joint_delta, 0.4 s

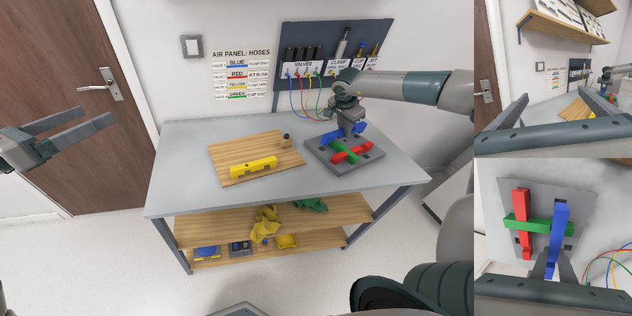R joints 104 64 -119 86 -109 81 -72, 619 -645 87, 6 -44 -89, 99 13 0, 23. L joints 28 30 6 132 -109 68 5, 601 188 334, 68 -73 -7, -71 -68 18, 128. Torso joints 657. Base. Camera 133 -25 584, 67 -20 -71, -29 -96 0

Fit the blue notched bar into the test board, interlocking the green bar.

R489499496499496487507478 B500500500
